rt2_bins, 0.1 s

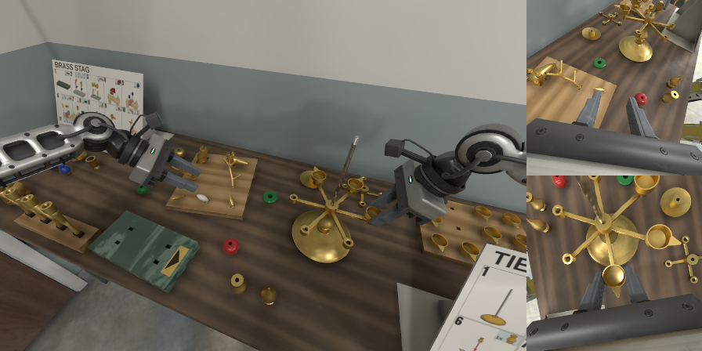R 420 -191 148, 8 37 -93, 98 -20 0, 33. L 453 226 158, 14 -74 -66, -98 -19 0, 42. Base. Head 8 45. Camera 120 11 530, 70 10 -71, 14 -99 0

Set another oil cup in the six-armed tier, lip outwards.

0 128 128 128 128 128 128 124 128 128 128 128 128 128 159 128 128 128 128 128
